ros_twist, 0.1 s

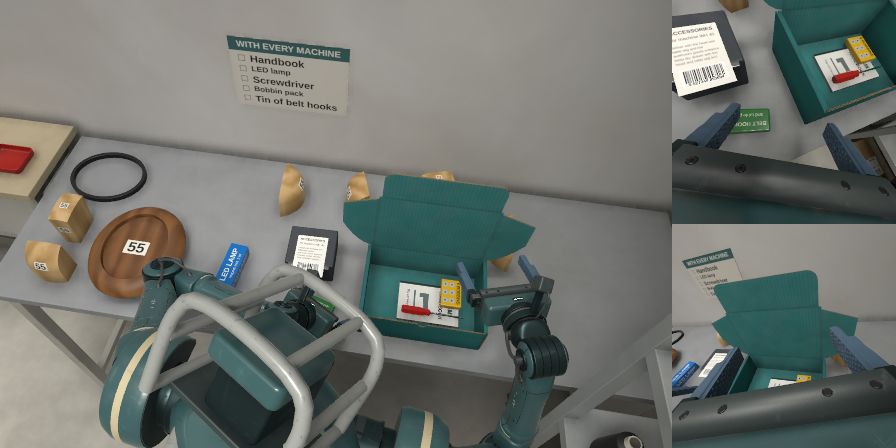R 445 -279 1144, 87 41 -27, 43 -90 1, 110. L 375 18 925, 63 -27 -73, -39 -92 1, 106. Base. Camera -124 -139 1964, 56 17 -81, 30 -95 2

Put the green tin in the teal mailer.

right_twist: {linear: {x: 0.000, y: 0.000, z: 0.000}, angular: {x: 0.00, y: 0.00, z: 0.00}}
right_gripper: {position: 0.110}
left_twist: {linear: {x: 0.012, y: 0.144, z: -0.091}, angular: {x: 0.05, y: 0.04, z: 0.64}}
left_gripper: {position: 0.106}
cmd_vel: {linear: {x: 0.000, y: 0.000}, angular: {z: 0.00}}
